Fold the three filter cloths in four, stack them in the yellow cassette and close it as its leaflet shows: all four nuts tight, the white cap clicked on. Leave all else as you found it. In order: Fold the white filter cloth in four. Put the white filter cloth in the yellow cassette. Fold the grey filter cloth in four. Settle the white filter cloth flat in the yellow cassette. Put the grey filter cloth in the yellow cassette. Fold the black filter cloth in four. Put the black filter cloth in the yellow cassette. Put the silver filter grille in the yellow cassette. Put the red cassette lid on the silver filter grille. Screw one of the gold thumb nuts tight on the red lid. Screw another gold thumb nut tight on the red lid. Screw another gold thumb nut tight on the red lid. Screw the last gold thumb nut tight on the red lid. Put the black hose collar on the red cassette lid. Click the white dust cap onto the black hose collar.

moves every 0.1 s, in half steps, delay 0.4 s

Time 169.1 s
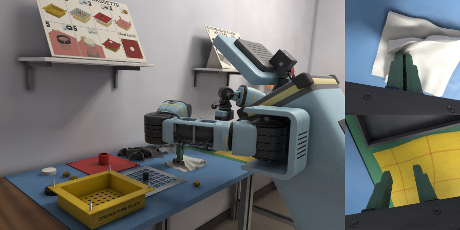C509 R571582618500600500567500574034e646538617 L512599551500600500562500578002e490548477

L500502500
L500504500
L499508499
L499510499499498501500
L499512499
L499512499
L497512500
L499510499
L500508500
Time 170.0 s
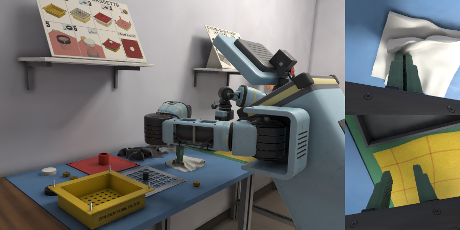C509 R570582618500600500567500574034e646538617 L512600551500600500562500579002e490549477

L500506500
hold
hold
L499502499500500500510
L497502497500500500508
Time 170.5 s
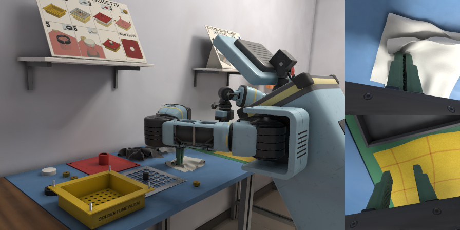C509 R571582618500600500567500574034e646538617 L512603551499600500562501579002e490551477

hold
L497500497500500500504
L497498497
L496498496500500500505
hold
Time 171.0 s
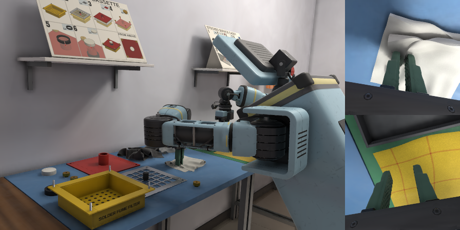C509 R570582618500600500567500574034e646538617 L512604551499600500562501579010e490551476

L497500497500500500504
L499500496
L499500496500500500505
L497500497
L497500497
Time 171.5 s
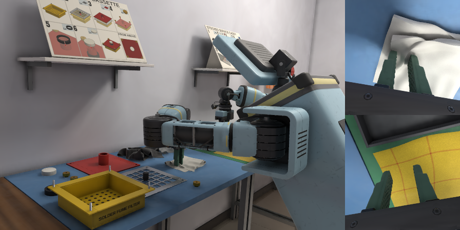C509 R571582618500600500567500574034e646538617 L511603550499600500562501579023e490551475

hold
hold
hold
L500494500e499488499
L500488500
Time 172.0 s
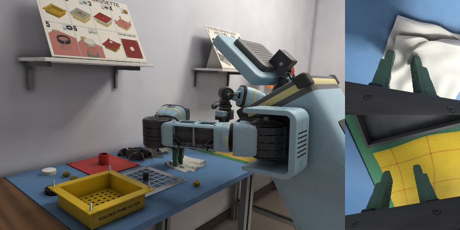C509 R571582618500600500567500574034e646538617 L510603549499600500562501579028e489551474

L500480503
L503474503501500499508
L507468507
L511468512500500500512
L517472519
L523478525500500500508
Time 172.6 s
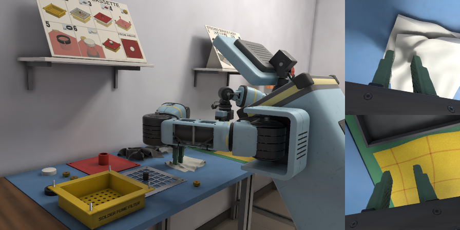C509 R571582618500600500567500574034e646538617 L510600549499600500562500579029e489548475

L523482525
L517486519499500499504
L513488515
L509492510
L505496506
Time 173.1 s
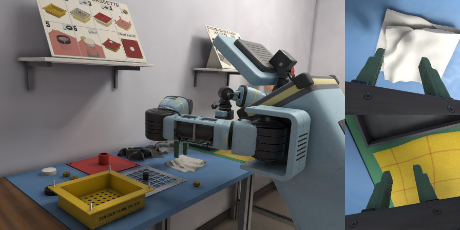C509 R571582618500600500567500574034e646538617 L515593554500600500562500579056e492545480

hold
hold
hold
hold
L500506500
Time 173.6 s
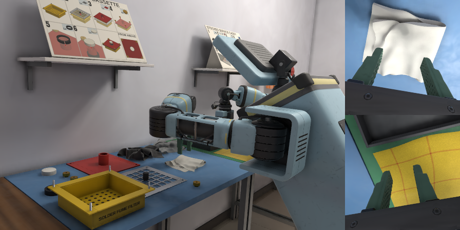C509 R570582618500600500567500574034e646538617 L518591557500600500562500579060e494544483

L500512500
L500518500
L500524500501500501500
L501530501
L501534501
L501532501e501510501
L500528500
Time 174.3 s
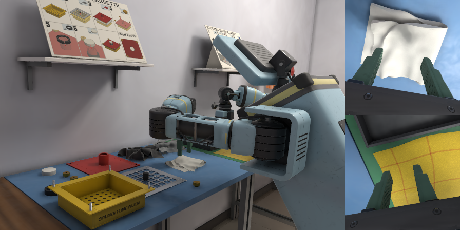C509 R571582618500600500567500574034e646538617 L518594557500600500562500579060e494546483

L500520500
L500514500
L500506500
hold
hold
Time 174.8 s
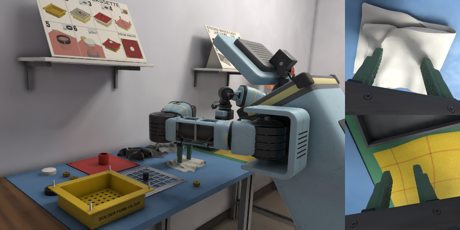C509 R571582618500600500567500574034e647538617 L518602557500600500562500579060e494549483

L500502500
L500504500
L500508500
L500510500
L500510500
L500510500
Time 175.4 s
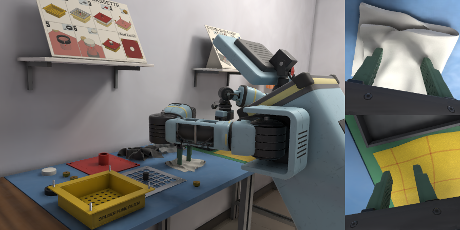C509 R571582618500600500567500574034e646538617 L518603557500600500562500579060e494550483

L500510500
L500510500
L500510500500502500500
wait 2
L500510500500500500496
hold
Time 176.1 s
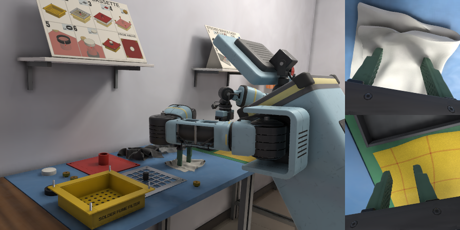C509 R571582618500600500567500574034e646538617 L518604557499600500562500579060e494551483

L500508500500500500497
hold
L500510500
hold
L500510500499500499497
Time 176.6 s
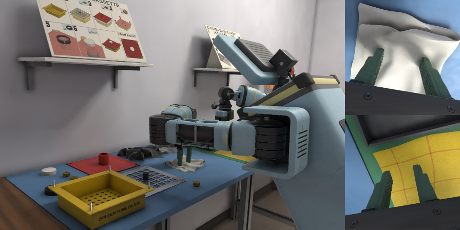C509 R571582618500600500567500574034e646538617 L518604557499600500562500578054e494551483

hold
hold
hold
L500508500500500500496
hold
L500510500
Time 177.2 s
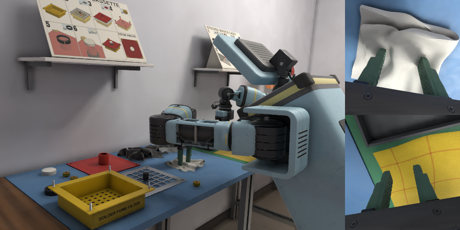C509 R571582618500600500567500574034e646538617 L518604557499600500562501578051e494551483

hold
L499510499500500500495
hold
hold
hold
L500508500499500499496
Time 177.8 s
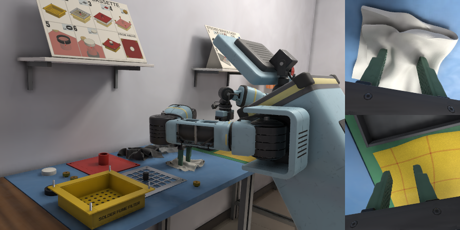C509 R571582618500600500567500574034e646538617 L518604557499600500562500578043e494551483

hold
L500510500500500500497
hold
hold
hold
L500510500500500500497
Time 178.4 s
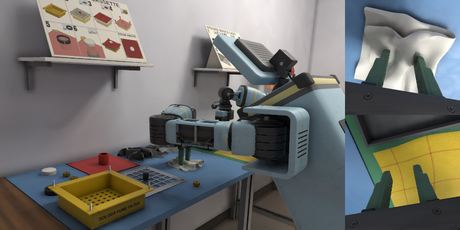C509 R571582618500600500567500574034e646538617 L518604557499600500562501578037e494551483

hold
L500510497499500499496
hold
L500510500
hold
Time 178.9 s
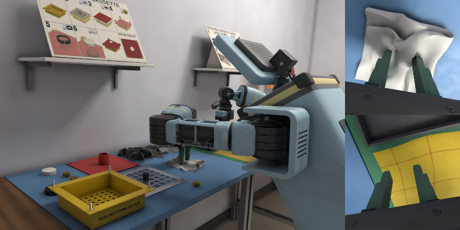C509 R571582618500600500567500574034e646538617 L518604557499600500562501578034e494551483

L500510500500500500495
hold
hold
hold
L500510500501500499495
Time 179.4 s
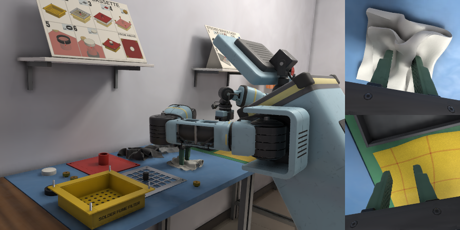C509 R571582617500600500567500574034e646538617 L518604557499600500562501578027e494551483

hold
hold
hold
L500508500500500500495
hold
L501510499
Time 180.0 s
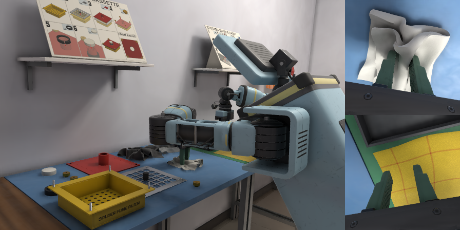C509 R571582617500600500567500574034e646538617 L518604557499600501562500578022e494551483

hold
L500510500499500499495
hold
hold
hold
L500510500500500500495
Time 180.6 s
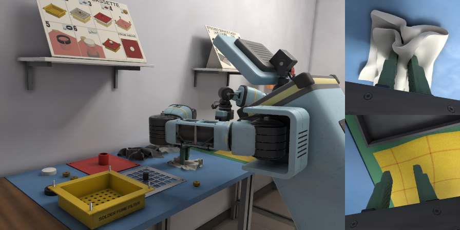C509 R571582618500600500567500574034e646538617 L518604557499600500562500578015e494551483

hold
L500508500500500500494
hold
L500510500500500500495
L500510500500500500495
hold
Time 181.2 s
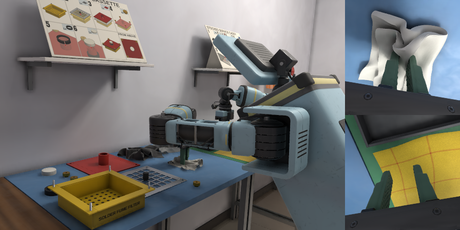C509 R571582618500600500567500574034e647538617 L518604557499600500562500578011e494551483

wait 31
L499508499
hold
L499510499
hold
hold
hold
hold
hold
hold
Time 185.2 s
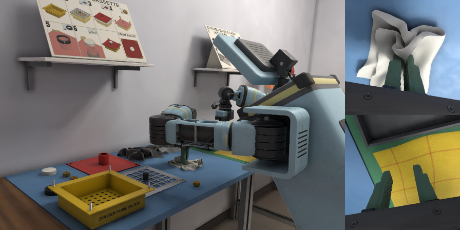C509 R571582618500600500567500574034e647538617 L518604557499600500562500578007e494551483

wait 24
L500504500
hold
L499502499
L499498499
L500494500
L500488500
L500484500500500497500
L500484500
L500486500
L500486500
L500486500
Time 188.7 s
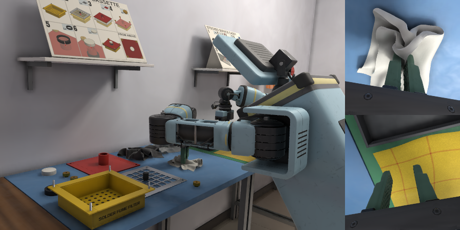C509 R570582618500600500567500574034e646538617 L518602557499600500562500578006e494550483

L500486500
L500488500
L500490500
L500492500
L500494500
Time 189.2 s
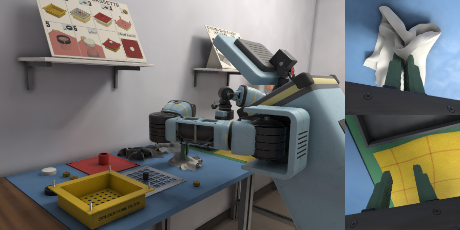C509 R571582618500600500567500574034e646538617 L518599557500600500562500578006e494548483

hold
hold
hold
hold
hold
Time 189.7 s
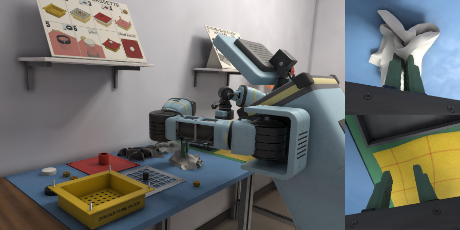C509 R571582618500600500567500574034e646538617 L518596557500600500562500578006e494547483

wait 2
L500496500
L500490497
L500482497
L500478497
L499474499
L500470497
L499468496
L497468494
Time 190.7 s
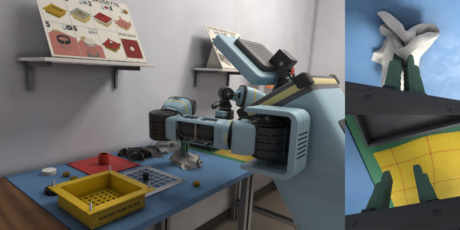C509 R570582618500600500567500574034e646538617 L518594557500600500562500578006e494546483

L498470491
L495472488499500501500e496478490
L494472484
L494474484
L491478481499502499500
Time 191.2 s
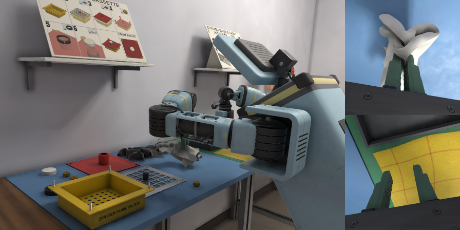C509 R571582618500600500567500574034e646538617 L517586555500600500562500578006e493542482

L488480478
L490482480
L494484484
L495488488
L495492491500502500500
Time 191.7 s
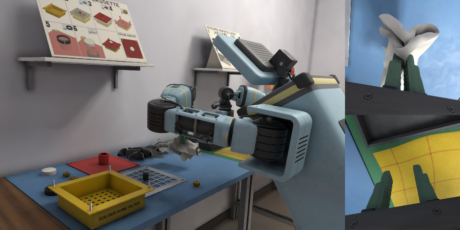C509 R571582618500600500567500574034e647538617 L515579551500600499563501578006e491538478

hold
L499498499
hold
hold
hold
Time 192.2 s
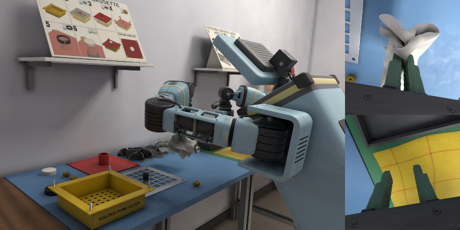C509 R571582618500600500567500574034e647538617 L514576547500600499563500577006e490537475

hold
hold
hold
hold
hold
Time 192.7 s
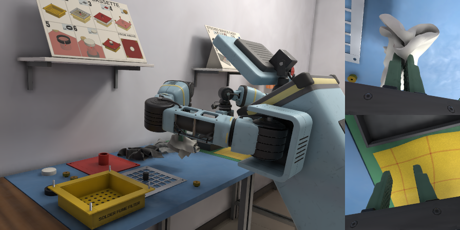C509 R571582618500600500567500574034e646538617 L513575547500600499563501577006e490537475

hold
L496498493
L491494484
L482490474
L478486466e486488461
L471484456e484474450
L467480449500502500500e486474443
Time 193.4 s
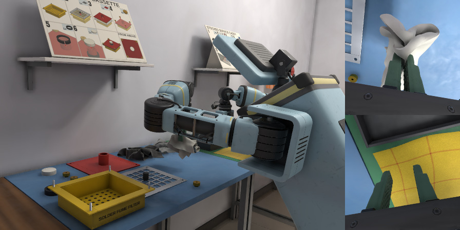C509 R571582618500600500567500574034e646538617 L513575546500600499563501577006e490537474

L465478446e486484440
L465480446500502500500e487492441
L465480446500502500500
L466478447
L466482447500502500500e495492440
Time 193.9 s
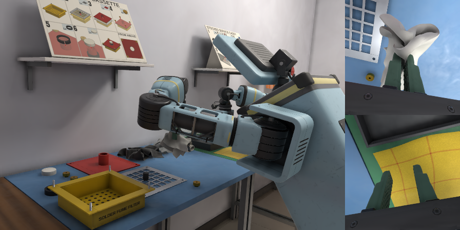C509 R571582618500600500567500574034e647538617 L505570534500600500564500577006e486532461

L465482446e499480439
L463484444e500486441
L463484444500502500500e502492442
L463488444
L463490444
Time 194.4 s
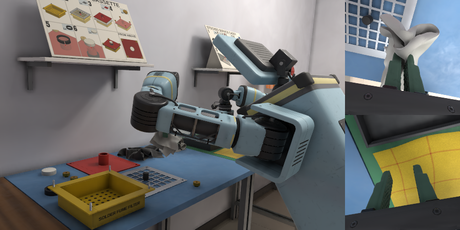C509 R571582618500600500567500574034e647538617 L495565520500600500565500576006e484530445

L463494444
L463496444
L463498444500502500500
L463500444
L462502443
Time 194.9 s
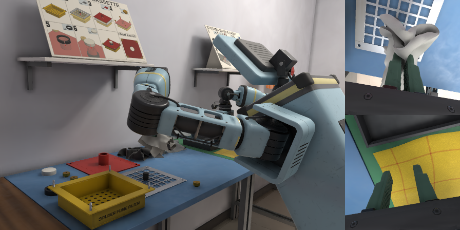C509 R571582618500600500567500574034e647538617 L485562505500600500566500575006e484530430

L462500443
L462500443
L462500443500502500500e513506458
L462500443e515502460
L463500444
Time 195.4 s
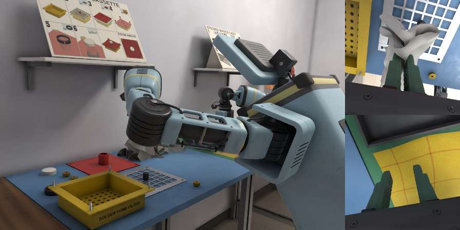C509 R570582618500600500567500574034e647538617 L475562490500600501567499575006e487534417

L463500444
L463500444
L462500443499502501500
L463500441
L463500444
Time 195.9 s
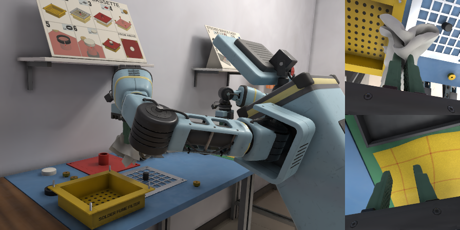C509 R571582618500600500567500574034e647538617 L464562475500600501567499574006e490536407

L463502444
L465508446499502501500
L464516449497502503500
L466526450491500508500
L467534454487500512500
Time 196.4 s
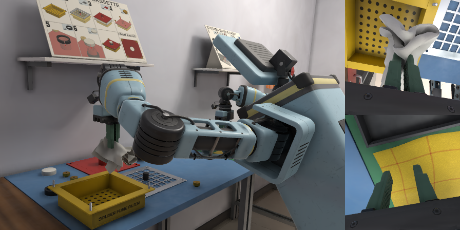C509 R571582618500600500567500574034e647538617 L454562459500600501568500573006e494538400

L471536462484500512500
L476532470488500511500
L483524478491500508500
L488518484494500505500
L495508491
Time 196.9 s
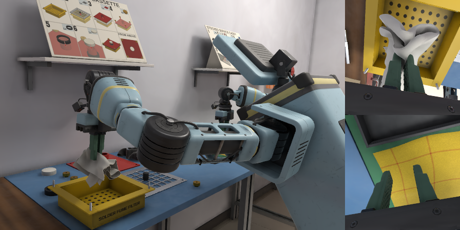C509 R571582618500600500567500574034e647538617 L445569447493599492568511572006e496541395

L499502496499500501500
L500500500
hold
hold
E505500
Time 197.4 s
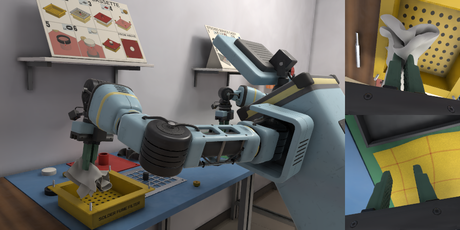C509 R570582618500600500567500574034e646538617 L442573443489599488568517572006e497542394

E525498
E556494
E591491
E618488
E631487
E628487
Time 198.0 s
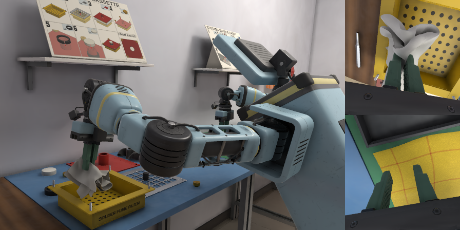C509 R571582618500600500567500574034e646538617 L442573443488599487568517572006e497542394

E609489
E576492
hold
hold
hold
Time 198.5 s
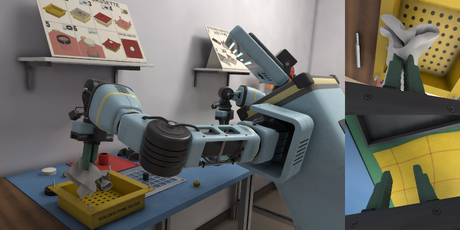C509 R570582618500600500567500574034e646538617 L442573443488599487568517572006e497542394

hold
hold
hold
hold
L500504500
